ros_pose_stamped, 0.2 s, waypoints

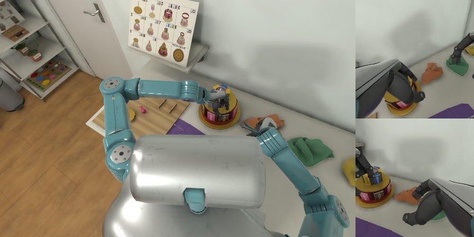R 457 -13 254, 9 42 -90, 97 -26 -3, 54, tips 15 13 124, 21 81 125, 4 82 125. L 483 134 254, -5 -42 -91, -100 8 2, 22, tips 15 -21 124, 15 -73 126, 6 -43 74. Base. Camera -7 -57 990, 41 39 -83, 55 -83 -12
right_pose: {position: {x: 0.4572, y: -0.0125, z: 0.2540}, orientation: {x: -0.776, y: -0.591, z: -0.165, w: 0.143}}
right_gripper: {position: 0.0536}
right_thumb: {thumb_x: 0.0150, thumb_y: 0.0129, thumb_z: 0.1240}
right_index: {index_x: 0.0214, index_y: 0.0814, index_z: 0.1250}
right_middle: {middle_x: 0.0042, middle_y: 0.0816, middle_z: 0.1250}
left_pose: {position: {x: 0.4833, y: 0.1344, z: 0.2540}, orientation: {x: 0.664, y: -0.716, z: 0.139, w: 0.167}}
left_gripper: {position: 0.0217}
left_thumb: {thumb_x: 0.0152, thumb_y: -0.0212, thumb_z: 0.1242}
left_index: {index_x: 0.0148, index_y: -0.0726, index_z: 0.1257}
left_middle: {middle_x: 0.0065, middle_y: -0.0432, middle_z: 0.0737}
base: {forward: 0.0000, left: 0.0000, turn_left: 0.000}

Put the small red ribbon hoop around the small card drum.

right_pose: {position: {x: 0.4568, y: -0.0132, z: 0.2533}, orientation: {x: -0.776, y: -0.591, z: -0.165, w: 0.143}}
right_gripper: {position: 0.0539}
right_thumb: {thumb_x: 0.0151, thumb_y: 0.0126, thumb_z: 0.1240}
right_index: {index_x: 0.0215, index_y: 0.0814, index_z: 0.1250}
right_middle: {middle_x: 0.0041, middle_y: 0.0815, middle_z: 0.1250}
left_pose: {position: {x: 0.4838, y: 0.1353, z: 0.2546}, orientation: {x: 0.664, y: -0.715, z: 0.139, w: 0.167}}
left_gripper: {position: 0.0728}
left_thumb: {thumb_x: 0.0152, thumb_y: 0.0143, thumb_z: 0.1214}
left_index: {index_x: 0.0159, index_y: -0.1072, index_z: 0.1197}
left_middle: {middle_x: 0.0035, middle_y: -0.0702, middle_z: 0.1092}
base: {forward: -0.0001, left: 0.0000, turn_left: 0.000}
